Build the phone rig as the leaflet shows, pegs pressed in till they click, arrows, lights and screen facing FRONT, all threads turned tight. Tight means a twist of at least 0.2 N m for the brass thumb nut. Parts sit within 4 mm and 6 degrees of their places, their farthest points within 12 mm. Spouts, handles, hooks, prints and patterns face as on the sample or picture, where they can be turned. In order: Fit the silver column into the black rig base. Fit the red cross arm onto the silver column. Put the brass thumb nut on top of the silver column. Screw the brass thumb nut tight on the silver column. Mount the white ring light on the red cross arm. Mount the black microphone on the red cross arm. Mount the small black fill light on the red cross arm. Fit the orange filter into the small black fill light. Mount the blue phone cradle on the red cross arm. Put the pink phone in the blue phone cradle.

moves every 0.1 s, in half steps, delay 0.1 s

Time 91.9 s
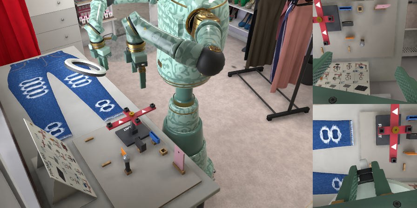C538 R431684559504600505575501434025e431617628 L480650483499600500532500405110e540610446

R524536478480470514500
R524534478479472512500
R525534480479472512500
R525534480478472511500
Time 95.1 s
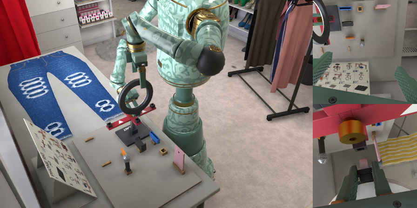C538 R469738533549554431581500558025e458675632 L480650483499600500532500405110e540610446

R500514503
R500512500
R500512500
R500508500
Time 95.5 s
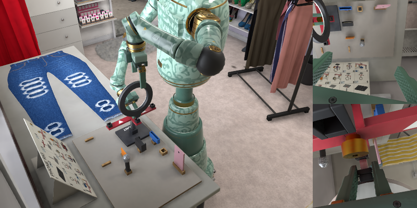C538 R469741533549553431581500558025e460676631 L480650483499600500532500405110e540610446

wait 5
R500498503
hold
hold
R500508503
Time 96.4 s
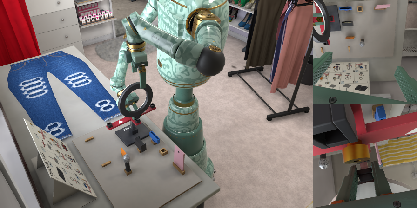C538 R469742533549553431581500558025e460676631 L480650483499600500532500405110e540610446

R500518503
R498522501
R498522501
hold
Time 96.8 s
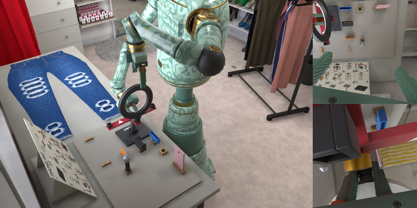C538 R469745533549553431581500558025e462677628 L480649483499600500532500405110e540610446

hold
hold
hold
R501524504
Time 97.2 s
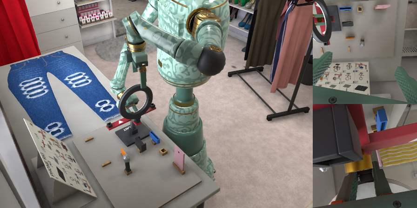C538 R469745533550552431581500558025e462678628 L480649483499600500532500405110e540610446

R501530504
hold
hold
R498514504
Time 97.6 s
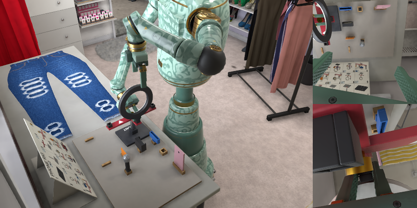C538 R469745533550551430581500558025e463678628 L480649483499600500532500405110e540610446

R499500506
R499498506e485490510
hold
hold
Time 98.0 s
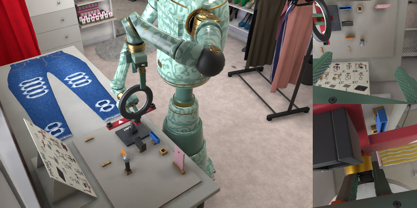C538 R469745533550552430581500558025e461678629 L479650483499600500532500405110e540610446

R500498503
hold
hold
R500502503504500502516
hold
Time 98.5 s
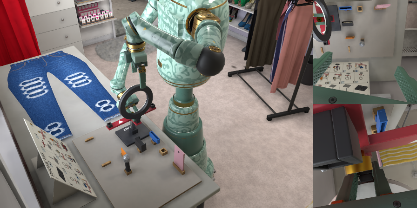C538 R469745533549552430581500558025e461677629 L479649483499600500532500405110e540610446

hold
hold
hold
hold
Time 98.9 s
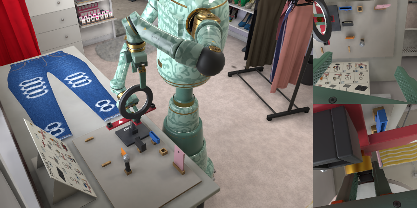C538 R469745533549553431581500558041e461677629 L480650483499600500532500405110e540610446

hold
R500500500
hold
hold
R483480524
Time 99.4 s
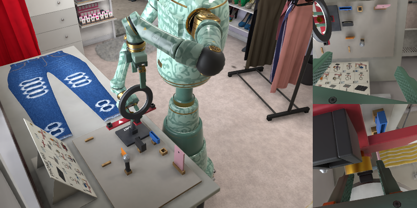C538 R469745533549554431581500558041e461677629 L480650483499600500532500405110e540610446

R466462549
R457452565501500502500
R459448571505500504500
R464442577514500510500
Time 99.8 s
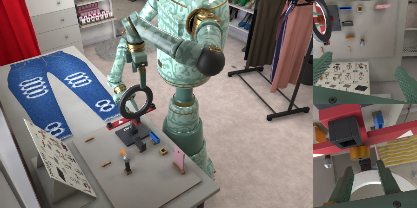C538 R462737544548555432582500558041e454671644 L479649483499600500532500405110e540610446

R467438585520500515500e444418579
R468436589523500515500
R466434590526498516500
R468436589526498516500
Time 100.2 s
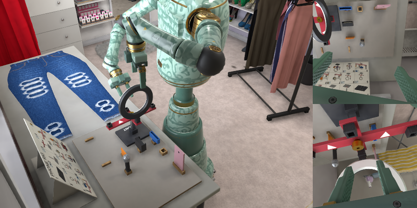C538 R454722564540571442582501557041e443653660 L480650483499600500532500405110e540610446

R466436590526498519500
R467434592527498518500
R467434592526500516500
R464434591526500516500
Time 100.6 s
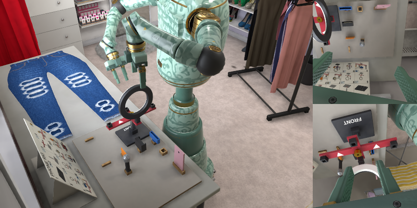C538 R447710581531584455582501558041e442636673 L480650483499600500532500405110e540610446

R466434590527498518500
R466432590527498518500
R466432590526500516500
R464432591526500516500
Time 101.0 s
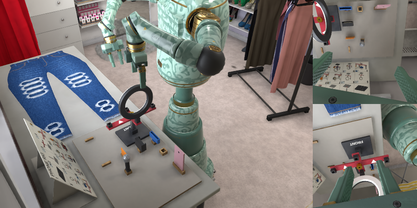C538 R439693602518595474582501557041e446623685 L480650483499600500532500405110e540610446

R464432591527498518500
R464432591527498518500
R465432589527500518500
R470442575523500515500
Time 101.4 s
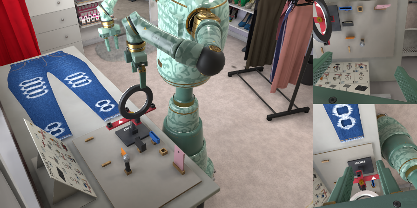C538 R432679622505600492582501558041e453614693 L480650483499600500532500405110e540610446

R478454559517500510500
R485474535511500505500
R494490512
hold
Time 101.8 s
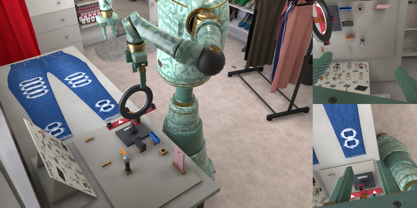C538 R429673630500600499582500558041e456612696 L480649483499600500532500405110e540610446

hold
R501500502
hold
B499502500
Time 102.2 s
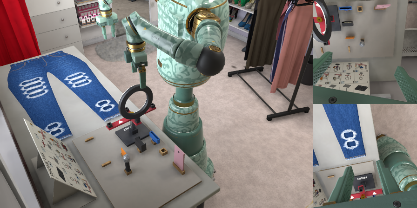C538 R429673630501600500582500558041e456612696 L480649483499600500532500405110e540610446

B497507502
B495511503
B496510502
hold
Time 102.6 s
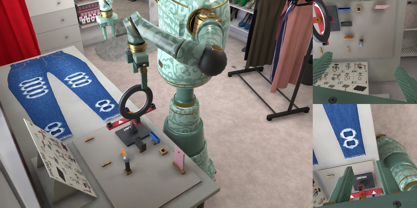C538 R431673627501600500581500558041e458612693 L482649480499600500532500405110e543610443

hold
hold
hold
hold
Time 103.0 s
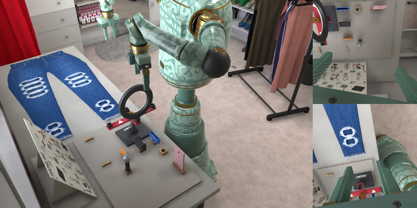C538 R430673627501600500581500558041e458612693 L482649480499600499532500405110e543610443

hold
hold
hold
L495514503500512500500
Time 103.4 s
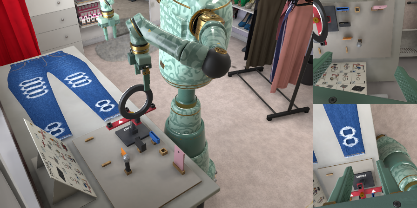C538 R431673626500600500581500558041e458612693 L483650480499600500532500405110e544610443

L494528499500526500495
L493538497500534500500
L490542497500536500495
L488542501500538500500
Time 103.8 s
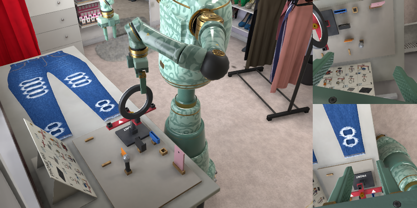C538 R431673626500600500581500558041e458612693 L481657479500600500510500401103e542613443

L488540501500538500500
L490542500501538502500
L492542499501538502495
L490542500500538500500
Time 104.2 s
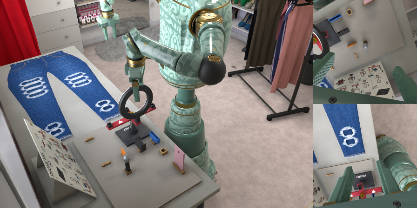C538 R431673626501600500581500558041e458612693 L478666479500600500481500402098e541618443

L490542500500538500500
L490542500500538500500
L490542500501538502495
L490542500501538502500
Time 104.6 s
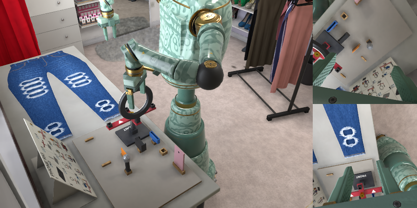C538 R431673626501600500581500558041e458612693 L476675479500600500457500410093e539623444

L490540500498538501497
L490540500498536501500
L490542500500538500500
L489542498500538500500
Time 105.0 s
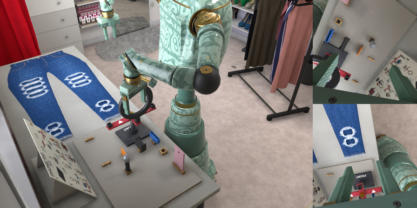C538 R431673626501600500581500558041e458612693 L474684479500600500434500425090e537628444

L489542498501538502495
L490542500501538502500
L490542500500538500500
L490542500500538500500
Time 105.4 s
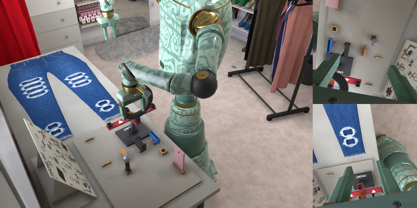C538 R431673626501600500581500558041e458612693 L472693479500600501415500447085e536633446

L490542500500538500495
L490542500500538503500
L490540500500538503497
L490542500500538500500
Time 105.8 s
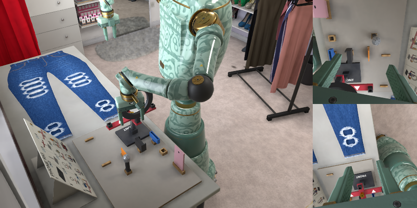C538 R431673626501600500581500558041e458612693 L469704479500600500403500477077e534638448

L490542500500538500500
L489542498500538500500
L490542500501538502495
L490540500500536503500
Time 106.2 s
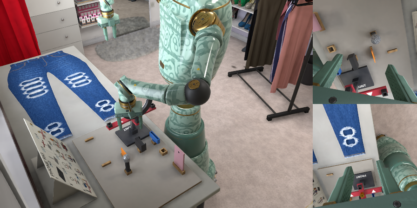C538 R431673626501600500581500558041e458612693 L466712478501600501400501502072e532644450

L490540500498536501500
L490542500500538500500
L490542500501538502495
L489542498500538503500
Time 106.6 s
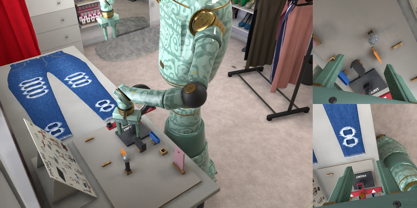C538 R431673626501600500581500558041e458612693 L464721478501600501404500529067e529648453

L489542498498538501497
L490542500500538500500
L490542500500538500500
L490540500501538502500
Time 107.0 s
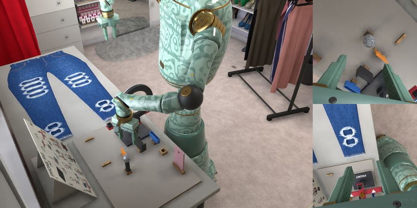C538 R431673626501600500581500558041e458612693 L462730478501600500417500555064e526653457

L490542500500538503495
L490542500498538501500
L489542498500536500500
L493546500500526500500
